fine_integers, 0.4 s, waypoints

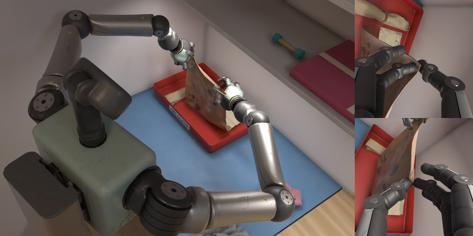R 686 69 281, 48 79 -37, 67 -7 74, 0, tips 0 -11 146, 23 19 146, 0 6 145, -23 20 146. L 742 286 286, 64 10 -76, 75 11 65, 0, tips 0 12 145, 23 -21 147, 0 -3 139, -23 -32 147. Base. Camera -284 -606 1349, 50 47 -73, 69 -73 1
68648,6856,28056,-14404,-21026,-17338,15,0,-1141,14552,2303,1931,14617,0,644,14505,-2303,1954,14640,74224,28625,28607,16858,19580,7244,0,0,1243,14549,2303,-2107,14658,0,-263,13908,-2303,-3247,14652,0,0,0

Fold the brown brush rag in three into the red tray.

66746,7200,25787,-14225,-20885,-16816,0,0,-767,14420,2303,1942,14612,0,-62,14188,-2303,1965,14635,72045,29081,26306,17440,20247,6369,0,0,766,14370,2303,-2097,14663,0,537,13508,-2303,-3318,14703,-3,-3,1
